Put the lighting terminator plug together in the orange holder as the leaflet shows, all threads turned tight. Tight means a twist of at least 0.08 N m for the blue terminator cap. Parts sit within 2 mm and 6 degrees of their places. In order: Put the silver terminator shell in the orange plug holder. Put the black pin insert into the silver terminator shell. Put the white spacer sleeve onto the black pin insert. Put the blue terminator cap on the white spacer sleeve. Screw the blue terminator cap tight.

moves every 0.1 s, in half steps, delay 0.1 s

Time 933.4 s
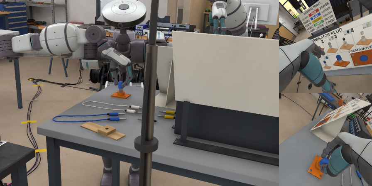C519 R481610620500600500594500467021t522535653i534577655m509576655e345578645 L592557637500600500500500600119t522514652i530370654m506370654e651585716

Rt501518495i499491497m500495497
Rt501519495
Rt502519494i499490497m500493497
R495502503498510497500t503519495i498490497m499492497
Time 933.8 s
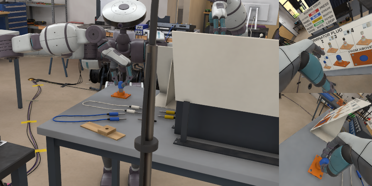C519 R481610620500600500594500467018t521538653i534576654m509576654e345578645 L592557637500600500500500600119t522514652i530370654m506370654e651585716

R490506507495524489500i498489497
R487508509494546487500t503520494i497488496m499491496e472490533
R491508511494564492500t503523493i497486496m500489496e493482514
R498508511498576497500t504526491i497484495m500487495e519472489
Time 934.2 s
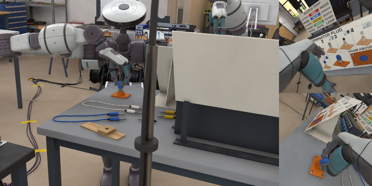C519 R480610621506600496585493448017t521539653i534576655m508576654e342578649 L592557637500600500500500600119t522514652i530370654m506370654e651585716

R504508509500584500500
R506508508501588502500i497484494m499487494
R508508509501594502500
R510508508502600503500e627420428
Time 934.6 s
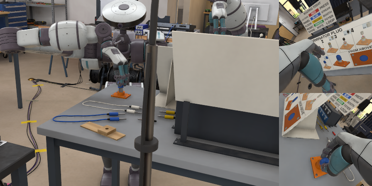C519 R481610622505600492542491410016t520540653i534576655m508576654e348570644 L592557637500600500500500600119t522514652i530370654m506370654e651585716

R511508505502604506500e649414428
R513508501502608506500e659424433
R512508499502610506500e657438444
R512508497502610506500e649416471
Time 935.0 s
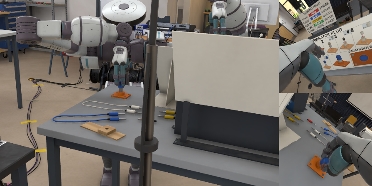C519 R482610622500600492472492404016t520539653i534576655m508576654e374556631 L592557637500600500500500600119t522514652i530370654m506370654e651584716

R507506496505592504500e609414497
R500504493509552499500e542450508
R492502491510518493500t503515496i498491498m500493498
R489500491509502492500t500502500i500499500m500499500
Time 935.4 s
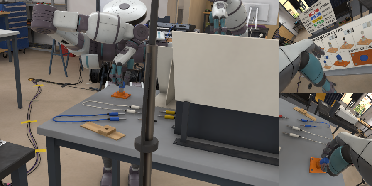C519 R483610621497600497429495429016t520539653i534576655m508576653e393542629 L593557637500600500500500600119t522514652i530370654m506370654e651584716

Rt500499500i500501500m500501500
R499500498
Rt500500499i500501499m500501499
Rt500500499i500501500m500501500
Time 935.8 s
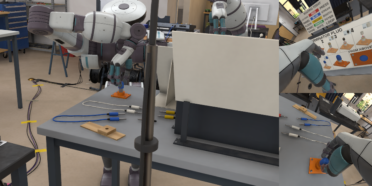C519 R482610621500600500429500429020t520537653i534578655m508578654e390544629 L592557637500600500500500600119t522514652i530370654m506370654e651584716

Rt500496500i500504500m500505500
Rt501492500i499510500m500510500
Rm501509501
Rt501496501i500505500m501504501
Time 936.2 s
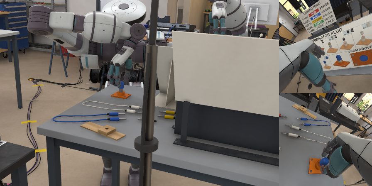C519 R482610621500600499429500429035t520531653i534586655m508586654e389544629 L592557637500600500500500600119t522514652i530370654m506370654e651584716

R500500500502496499500
R500500500502460499500i500499500
R500500500500416500500m500499500e421530519
R497500502499388498500
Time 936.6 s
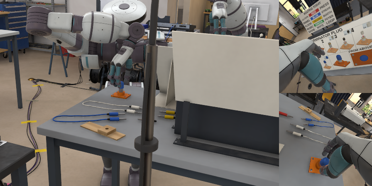C519 R482610620500600501450500414037t521529654i534587655m509587655e383546631 L593558637500600500500500600119t522514652i530370654m506370654e651584716

R495500503499384498500e373558541
R496500501498388497500
R497500499498392497500
R497500499499398496500e395580548
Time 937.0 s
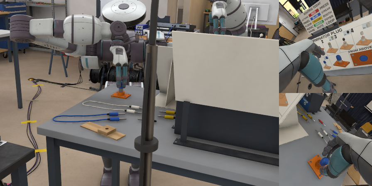C519 R482610621499600500515500401036t521529654i534586655m509586655e365555636 L592557637500600500500500600119t522514652i530370654m506370654e651584716

R496500498499404496500
R498500497501408494500t501503500i500498500m500498500
R498500497501412494500i500499500m500499500e453560527
R499502496501414497500t501508498i500497499m500497499
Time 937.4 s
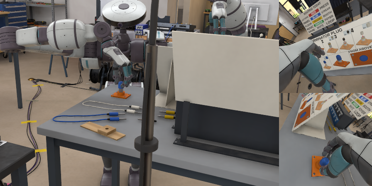C519 R481610620499600500578501437033t521532654i534585655m509585655e347572645 L592557637500600500500500600119t522514652i530370654m506370654e651584717

R501500497501426497500t500503500i500497500m500497500
R502502499502456496500t500504500i500496500m500495500
hold
R500500500502498499500t500504500i500496500m500495500
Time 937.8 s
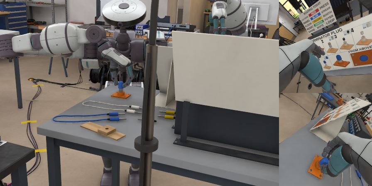C519 R481611620500600500594500467025t522536653i534582654m509581654e346577645 L592557637500600500500500600119t522514652i530370654m506370654e651584717

Rt500504500i500496500m500495500
Rt500501500i500496500m500495500
Rt500504499i500499500m500499499
Rt501515495i499495498m500495497
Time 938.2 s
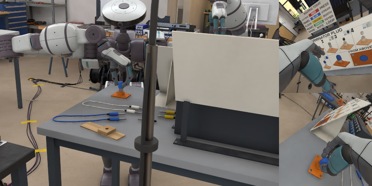C519 R481610620500600500594500467021t522537654i534578655m509577655e345578645 L592557637500600500500500600119t522514652i530370654m506370654e651584717

Rt502526491i498490496m499490495
Rt503528490i498487496m499488495
R497502502499506498500i498486496m499487495
R492504506496520491500
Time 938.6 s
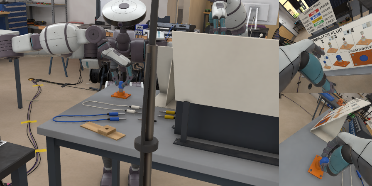C519 R481611620500600500594500467017t522541652i534579654m508577654e345578645 L592557637500600500500500600119t522514652i530370654m506370654e651584717

R488506511494538487500
R491506511494558492500
R496506512497572495500
R502506511499582498500
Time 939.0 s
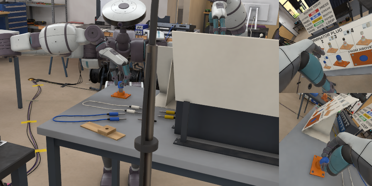C519 R480611621507600495576492435016t522541652i534579655m508577654e342576649 L592557637500600500500500600119t522514652i530370654m506370654e651584717

R504506509500588500500
R508506509502592503500
R510506508502598503500e623420428
R511506505502604506500e643412426
